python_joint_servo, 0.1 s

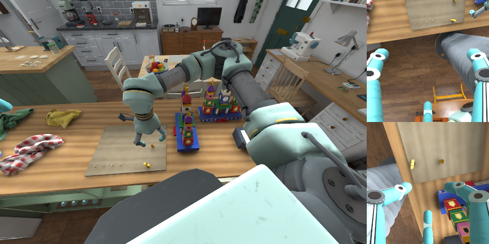R joints 98 21 -99 117 -120 95 -50, 417 -35 228, 7 4 -100, 46 -89 0, 67, tips 0 -41 146, 36 21 147, -36 21 147. L joints 136 49 -94 104 -109 144 -85, 371 261 532, 0 0 -100, 0 -100 0, 142, tips 0 82 147, 71 -41 147, -71 -41 147. Torso joints 500. Base. Head -26 49. Camera 96 -32 671, 58 -28 -76, -44 -90 0
right.servo_j([1.704, 0.372, -1.730, 2.046, -2.093, 1.658, -0.870])
right.gripper.move(0.067)
right.move_thumb(0.000, -0.041, 0.146)
right.move_index(0.036, 0.021, 0.147)
right.move_middle(-0.036, 0.021, 0.147)
left.servo_j([2.376, 0.850, -1.643, 1.817, -1.896, 2.515, -1.489])
left.gripper.move(0.142)
left.move_thumb(0.000, 0.082, 0.147)
left.move_index(0.071, -0.041, 0.147)
left.move_middle(-0.071, -0.041, 0.147)
torso.move(0.500)
base.move(0.000, 0.000, 0.000)
head.move(-0.452, 0.862)

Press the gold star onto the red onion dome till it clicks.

right.servo_j([1.595, 0.284, -1.773, 1.970, -2.132, 1.586, -0.947])
right.move_thumb(0.000, -0.040, 0.147)
left.servo_j([2.377, 0.849, -1.644, 1.815, -1.896, 2.516, -1.491])
head.move(-0.450, 0.862)
